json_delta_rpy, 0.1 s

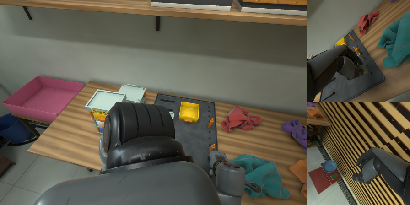R 380 -562 336, 0 3 -100, 100 6 0, 28, tips 17 24 124, 25 69 125, 6 68 125, -13 41 67. L 367 283 94, -1 1 -100, -40 -92 -1, 9, tips 17 -34 123, 25 -60 124, 6 -59 124, -13 -42 57. Base. Head 80 45. Camera 64 80 750, 12 69 -71, 99 -17 0

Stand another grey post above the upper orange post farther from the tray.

{"left": {"position": {"x": -10.0, "y": 14.5, "z": 8.0}, "grip": 0.00}}
